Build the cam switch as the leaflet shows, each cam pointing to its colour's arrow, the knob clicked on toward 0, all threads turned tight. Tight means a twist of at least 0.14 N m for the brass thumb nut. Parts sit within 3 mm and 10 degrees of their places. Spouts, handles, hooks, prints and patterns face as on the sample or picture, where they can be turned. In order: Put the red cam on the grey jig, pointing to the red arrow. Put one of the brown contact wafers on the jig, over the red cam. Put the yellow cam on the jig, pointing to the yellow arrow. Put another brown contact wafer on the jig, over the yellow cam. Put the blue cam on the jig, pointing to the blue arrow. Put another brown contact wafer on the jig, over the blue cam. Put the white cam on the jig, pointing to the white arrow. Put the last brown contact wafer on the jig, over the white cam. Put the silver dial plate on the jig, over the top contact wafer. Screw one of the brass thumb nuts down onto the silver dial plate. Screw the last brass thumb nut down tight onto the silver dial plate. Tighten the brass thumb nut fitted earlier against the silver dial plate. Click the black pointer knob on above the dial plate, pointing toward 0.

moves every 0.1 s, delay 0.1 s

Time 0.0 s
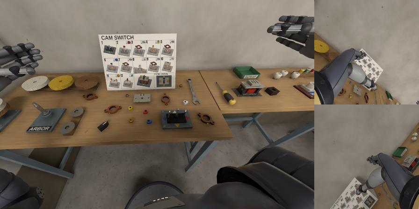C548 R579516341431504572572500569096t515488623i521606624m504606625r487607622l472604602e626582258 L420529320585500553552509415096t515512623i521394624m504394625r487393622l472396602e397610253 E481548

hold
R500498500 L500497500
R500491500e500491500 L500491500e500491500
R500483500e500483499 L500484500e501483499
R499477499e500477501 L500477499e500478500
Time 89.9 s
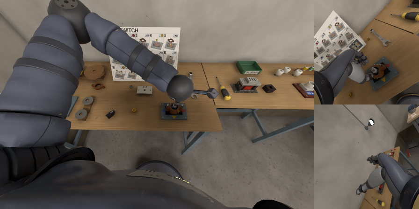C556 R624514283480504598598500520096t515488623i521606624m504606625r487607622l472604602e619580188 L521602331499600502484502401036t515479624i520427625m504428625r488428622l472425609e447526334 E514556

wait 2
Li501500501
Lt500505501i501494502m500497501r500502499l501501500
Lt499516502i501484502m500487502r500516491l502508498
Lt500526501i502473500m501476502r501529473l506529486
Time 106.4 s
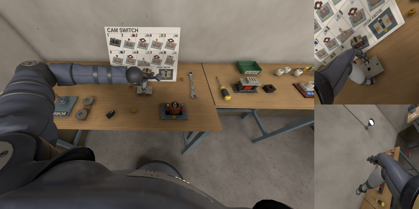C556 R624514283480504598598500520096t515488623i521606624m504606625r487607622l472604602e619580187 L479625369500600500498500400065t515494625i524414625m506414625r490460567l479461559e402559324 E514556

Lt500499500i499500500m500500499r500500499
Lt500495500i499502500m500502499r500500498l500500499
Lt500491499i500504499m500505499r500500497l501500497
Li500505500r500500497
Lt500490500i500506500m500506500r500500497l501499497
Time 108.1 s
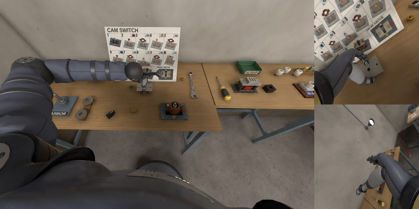C556 R624514283480504598598500520096t515488623i521606624m504606625r487607622l472604602e619580187 L480617368500600500498500400058t515491625i524418626m506418626r490459557l478458552e401557324 E514556

L521463481e515482510
L527469476
L531475473
L534482471
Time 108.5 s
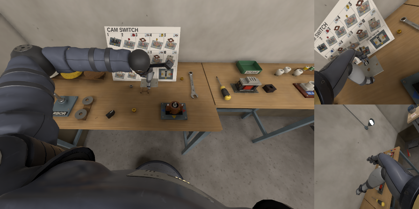C556 R624514283480504598598500520096t515488623i521606624m504606625r487607622l472604602e619579188 L490601359500600500498500400058t515491625i524418626m506418626r490458556l478458551e406549327 E514556

L535487470
L536492469e541495514
L537497469e544497512
L536502469500499500500e545501510
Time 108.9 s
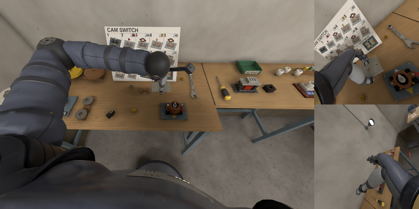C556 R624514283480504598598500520096t515488623i521606624m504606625r487607622l472604602e619579188 L503597348500600500498500400058t515491625i524418626m506418626r490458556l478458551e422547334 E514556

L534507470e545503507
L529513475e540498504
L522517481e531497502
L512517489
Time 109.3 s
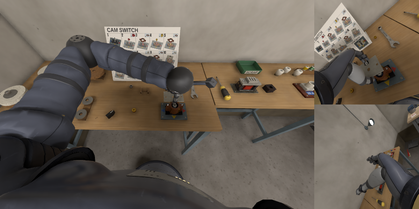C556 R624514283480504598598500520096t515488623i521606624m504606625r487607622l472604602e619580187 L519601334500600500499500400058t515491625i524418626m506418626r490458556l478458551e441548337 E514556

L504514496
L500508499
hold
hold
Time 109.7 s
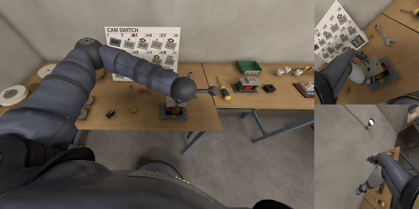C556 R624514283480504598598500520096t515488623i521606624m504606625r487607622l472604602e619580187 L521606332500600500499500400058t515491625i524418626m506418626r490458556l478458551e446549337 E514556

hold
hold
hold
L499501501
L500503501500501501500
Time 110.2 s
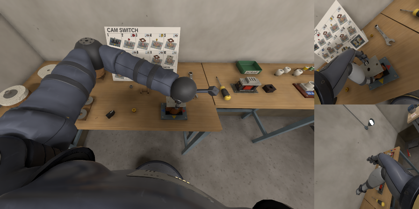C556 R624514283480504598598500520096t515488623i521606624m504606625r487607622l472604602e619580188 L521606332500600500499500400058t515491625i524418626m506418626r490458556l478458551e446549337 E514556

L500505500
L500507500
L500508500
L499508500
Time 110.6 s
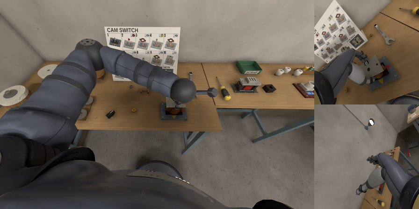C556 R624514283480504598598500520096t515488623i521606624m504606625r487607622l472604602e619580188 L521608332499600500498500400058t515491625i524418626m506418626r490458556l478458551e446550337 E514556

L499508500
L500508500501500500500
L500506500
L500504500
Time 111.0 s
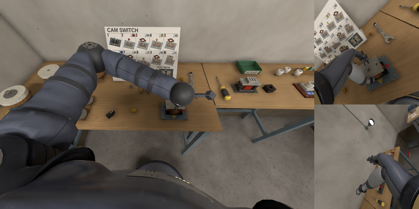C556 R624514283480504598598500520096t515488623i521606624m504606625r487607622l472604602e619580187 L521611332499600501498501400058t515491625i524418626m506418626r490458556l478458551e446553337 E514556

hold
hold
hold
L500500500t500495500i500502500m500503500
L500501500t501500500i500501500m500501500
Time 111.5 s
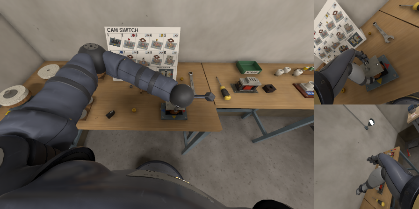C556 R624514283480504598598500520096t515488623i521606624m504606625r487607622l472604602e619580187 L521612332499600501498501400058t515491625i524418626m506418626r490458556l478458551e446553337 E514556

Lt500502500i500499500m500499500
Lt500502500i500497500m500497500
Lt500503500i500496500m500496500
Lt500505500i500493500m500492500r500501502l500501502
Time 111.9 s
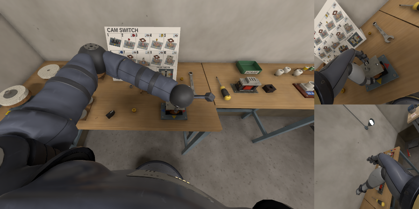C556 R624514283480504598598500520096t515488623i521606624m504606625r487607622l472604602e619580188 L521613332499600501498501400062t516494625i524416626m506416626r490458556l478458551e446553337 E514556

Lt500503500m500494500r500503503l500501504
Lr500501506l500501503
Lr500500504l501502503
Lr500501503l501502503
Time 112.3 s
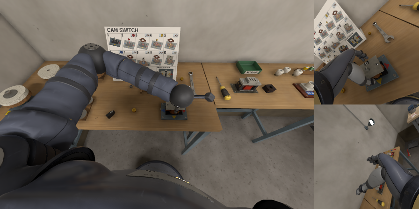C556 R624514283480504598598500520096t515488623i521606624m504606625r487607622l472604602e619580187 L521613332499600501498501400072t516497625i524410626m507410626r490460561l478460555e446553337 E514556

L500499500r500500502l501501504
L500492500r500500502
L499483500t499497500i500503500m500504500r500499503e498487501
L498476501500501501500t499489500i500511500m500512500
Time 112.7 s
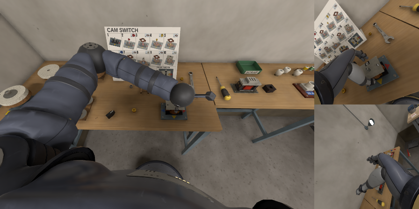C556 R624514283480504598598500520096t515488623i521606624m504606625r487607622l472604602e619580187 L521610332499600501498501400072t516497625i524410626m507410626r490460564l479461559e446553337 E514556

L495472504500504500500t500489500i500511500m500512500
L483474513499513500500t500490500i500511500m500512500
L469478523499522500500t500490500i500505500m500506500
L455485525499528500500t500491500i500506500m500506500
